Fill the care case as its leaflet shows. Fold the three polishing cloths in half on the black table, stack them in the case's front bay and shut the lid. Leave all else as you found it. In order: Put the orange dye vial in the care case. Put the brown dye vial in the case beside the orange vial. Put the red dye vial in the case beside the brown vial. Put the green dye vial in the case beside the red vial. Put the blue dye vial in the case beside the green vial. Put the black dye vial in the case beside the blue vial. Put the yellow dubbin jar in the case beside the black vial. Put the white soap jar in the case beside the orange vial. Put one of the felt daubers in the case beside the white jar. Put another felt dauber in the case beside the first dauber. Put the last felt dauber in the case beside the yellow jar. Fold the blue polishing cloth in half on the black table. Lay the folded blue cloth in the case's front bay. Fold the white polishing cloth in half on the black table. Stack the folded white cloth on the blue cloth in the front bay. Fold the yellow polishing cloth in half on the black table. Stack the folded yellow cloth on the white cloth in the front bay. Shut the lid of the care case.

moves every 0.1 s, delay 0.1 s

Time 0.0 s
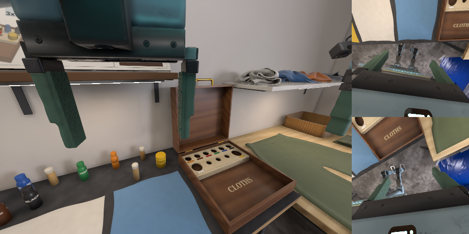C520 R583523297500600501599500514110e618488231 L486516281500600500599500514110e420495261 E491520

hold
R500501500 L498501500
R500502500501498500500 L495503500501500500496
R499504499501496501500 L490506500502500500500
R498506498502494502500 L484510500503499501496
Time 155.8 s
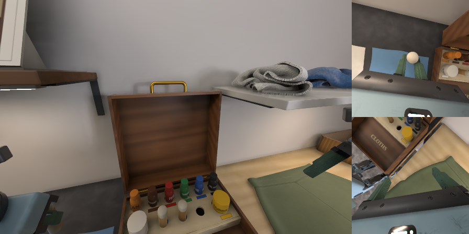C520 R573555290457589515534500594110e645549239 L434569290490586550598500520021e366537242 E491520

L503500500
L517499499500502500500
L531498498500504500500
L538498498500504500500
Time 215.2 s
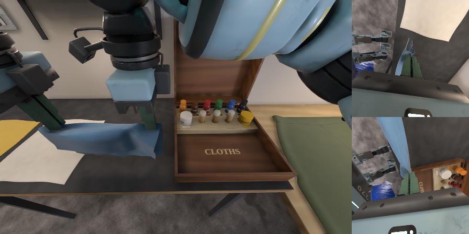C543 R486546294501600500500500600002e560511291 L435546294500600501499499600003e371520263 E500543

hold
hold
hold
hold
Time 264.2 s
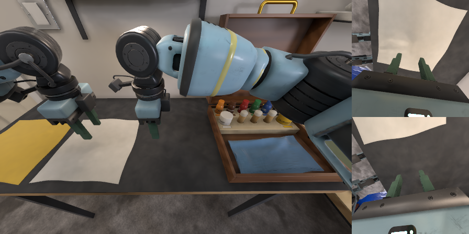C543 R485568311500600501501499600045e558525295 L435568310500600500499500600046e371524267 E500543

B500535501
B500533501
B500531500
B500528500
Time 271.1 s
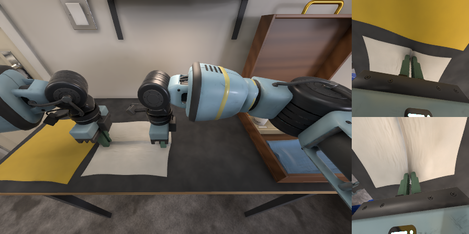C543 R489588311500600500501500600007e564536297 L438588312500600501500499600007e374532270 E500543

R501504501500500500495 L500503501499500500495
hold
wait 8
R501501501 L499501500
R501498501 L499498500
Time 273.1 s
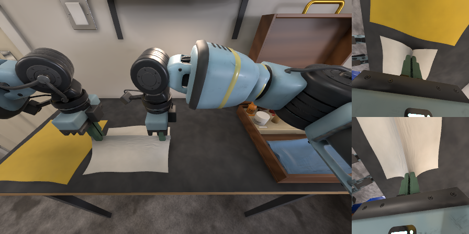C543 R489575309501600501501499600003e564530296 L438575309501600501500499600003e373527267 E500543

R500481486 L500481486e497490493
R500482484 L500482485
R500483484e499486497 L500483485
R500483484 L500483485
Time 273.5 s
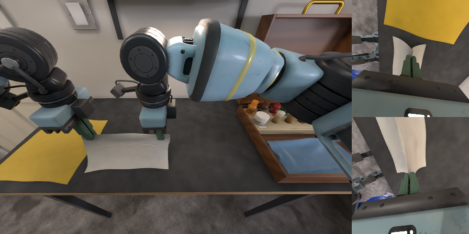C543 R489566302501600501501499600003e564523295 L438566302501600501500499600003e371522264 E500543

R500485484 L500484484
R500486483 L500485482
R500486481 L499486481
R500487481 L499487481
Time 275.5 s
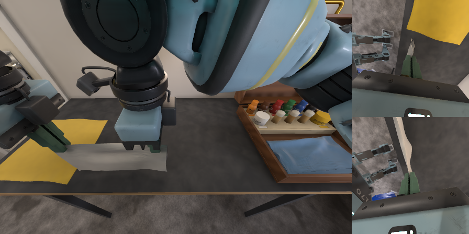C543 R489556286501600501501499600003e563517293 L438556287501600501499499600003e368519258 E500543

R500515503 L500515503
R500516505 L500516505e499503500
R500514510 L500514510
R500511515 L500511515
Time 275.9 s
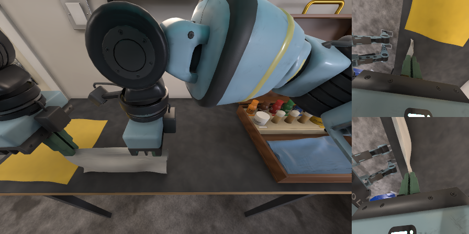C543 R489563289501600501502499600003e564521294 L438562289501600501499499600003e368521259 E500543

R501509518e503504501 L500509517
R501506519e503501500 L500506518
R500504518 L500505518
R500504518 L500505519
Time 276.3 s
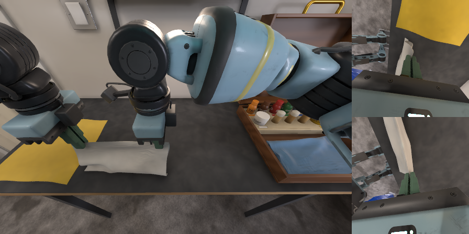C543 R489565297501600501502499600003e564522294 L438565297501600500499500600003e370523262 E500543

R500505518 L500505519
R500507518 L500507518
R500508518 L500508517
R500509517 L500508517e505501507
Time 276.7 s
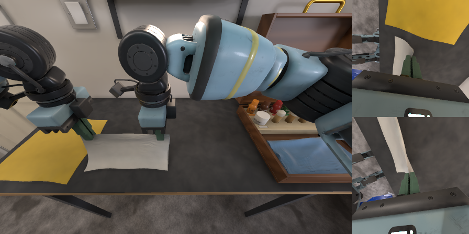C543 R489568305501600501502499600003e564525295 L438568305501600500499500600003e372524266 E500543

R500510516 L500509516e505499506
R500510516 L500510516
R500511515 L500512515
R500512514 L500513515
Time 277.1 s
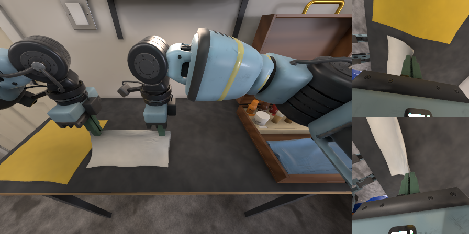C543 R489573312501600501502499600003e563528296 L438573312501600500499500600003e374525269 E500543

R500514513 L500513513
R500514512 L500514512
R500515511 L500515511
R500515510 L500515510
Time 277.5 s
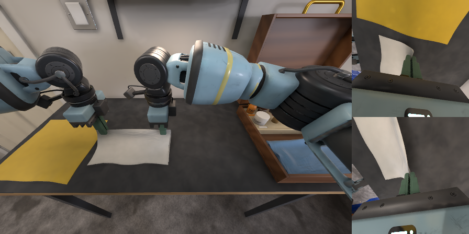C543 R489579317501600501502499600003e562532296 L438579318501600500499500600003e376528272 E500543

R500514508 L500515507
R500513505 L500513505
R500509503 L500509503
R500505502 L500505502
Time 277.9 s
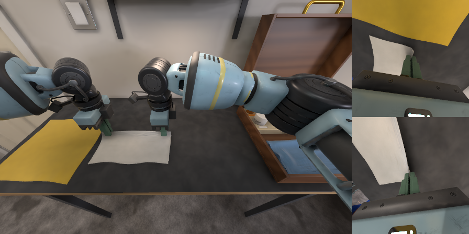C543 R489585320501600501502499600003e562535297 L438584320501600500499500600003e377530273 E500543

L500502501
hold
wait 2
R500500502500500500540 L500500502500500500540
R500500504 L500499504
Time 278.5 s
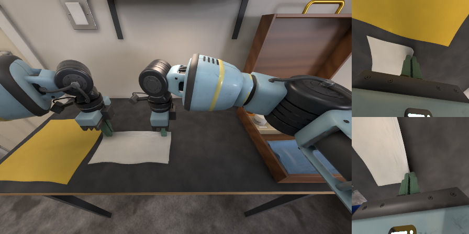C543 R489585321501600501502499600004e562535297 L438585321501600500499500600008e377531273 E500543

R500498504 L500497504
R500495501 L500495501
R500493498e502493499 L500493498
R500493496 L500493496
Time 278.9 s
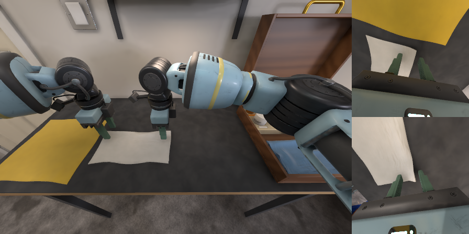C543 R489583321501600501502499600043e562534296 L438583321501600500499500600043e378530273 E500543

hold
hold
R500500500
hold
hold
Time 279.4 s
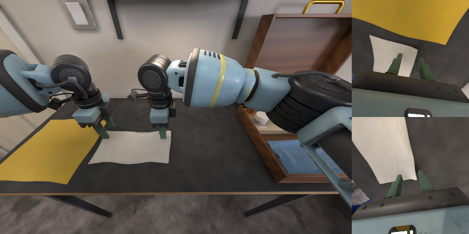C543 R489582320501600501502499600043e562533296 L438582321501600500499500600043e377530273 E500543

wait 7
R500502501 L500502501
R500505502 L500505503
R500508502 L500508503
R500510502 L500509502
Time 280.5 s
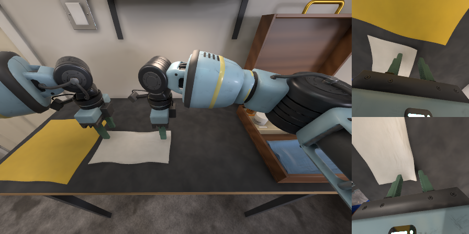C543 R489584321501600501502499600043e562534297 L438584322501600500499500600043e378531273 E500543

R501509501 L500508501
R501507500 L500507500
R500504500
hold
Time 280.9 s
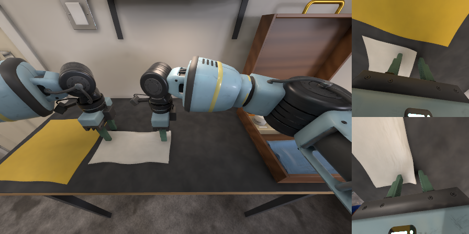C543 R489587321501600501502499600043e562536297 L438587322501600500499500600043e378532274 E500543

L500500500
R500500500500500500489 L500500500500500500489
hold
hold
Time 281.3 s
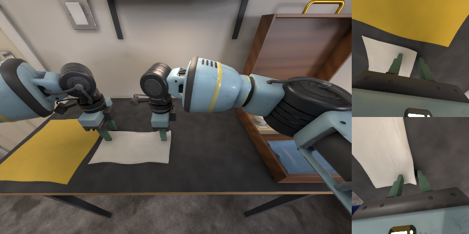C543 R489587321501600501502499600032e562536297 L438587322501600500499500600032e378532274 E500543

hold
R500500500500500500489 L500500500500500500489
hold
R500500500500500500490 L500500500500500500490
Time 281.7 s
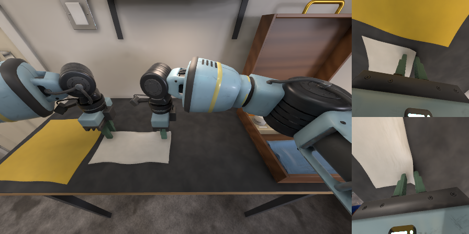C543 R489587321501600501502499600021e562536297 L438587322501600500499500600021e378532274 E500543

hold
hold
hold
R500500500499500500490 L500500500500500500490
hold
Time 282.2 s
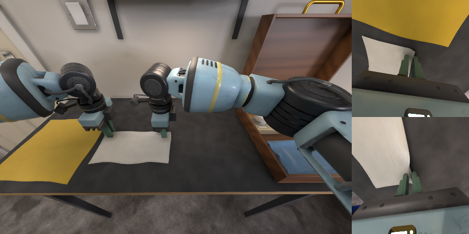C543 R489587321501600501502499600004e562536297 L438587322501600500499500600004e378532274 E500543

R500500500500500500500
hold
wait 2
R500497499 L500497499
R500493498e500498500 L499493497e499493498
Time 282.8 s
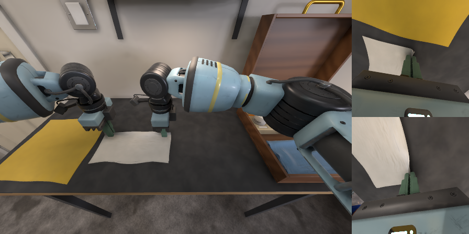C543 R489587321501600500502500600002e562536297 L438587322501600500499500600003e378532274 E500543

R500486495e502492499 L499486495
R500480492e501488499 L500480493500501501500
R500475490500499500500e503485498 L501475489
R501472487 L502472486
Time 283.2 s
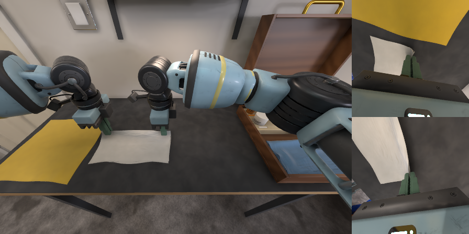C543 R489580319501600501502499600002e562531296 L438580319500600500500500600003e377527272 E500543

R504470484 L504471484
R506472481 L505472482500500500500
R508473482 L508473481
R510475482 L511475482
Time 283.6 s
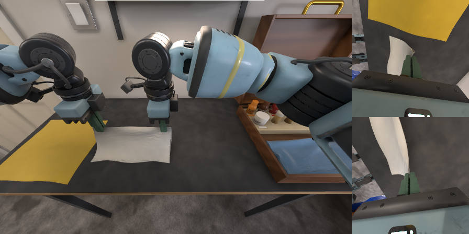C543 R491568311501600501501499600002e565525295 L440568312500600501500499600003e376522270 E500543

R514477482e514486496 L514477483
R518479483500500500500e519483494 L517479483
R521479483e522478491 L521480482
R523481483e524479490 L524481482e514483506
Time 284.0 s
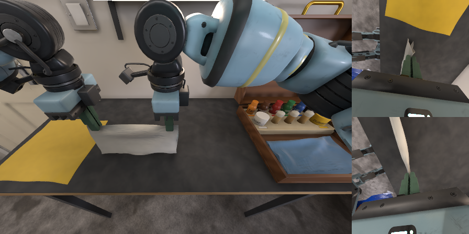C543 R498558303501600501501499600002e573517292 L446558304500600501500499600003e379517271 E500543

R525483484e525486491 L526483484e516482507
R527486486e526493492 L527486486e518484508
R529490488e527498492 L528490488
R529491489e527498491 L529491489
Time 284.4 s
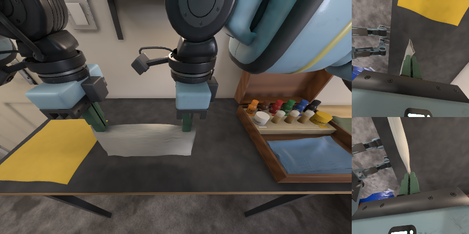C543 R507551297500600501501499600002e582514289 L456551297500600501500499600003e385511273 E500543

R530493490 L530493490
R531494490 L531494489
R532495489 L532495490
R532495489 L533495490
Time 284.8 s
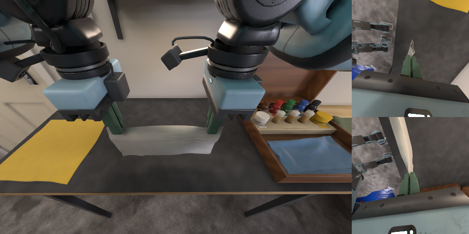C543 R522548292500600501501499600002e598514283 L471547292500600501500499600003e398504279 E500543

R532496491 L532496490
R532497491e529503483 L532497490e529488506
R532498492e529503481 L532499491e529488505
R533499492 L532499492e530493507
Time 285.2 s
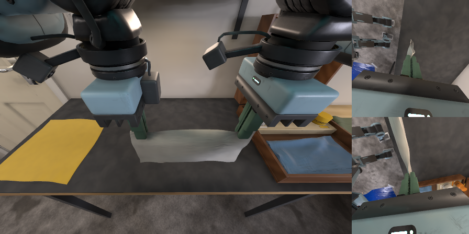C543 R537546287500600501501499600002e611515276 L485546287500600501500499600003e411499282 E500543

R532499493 L533499494e532503512
R532499495 L533500495e533506512
R533499496 L533500496
R533500496 L532499496
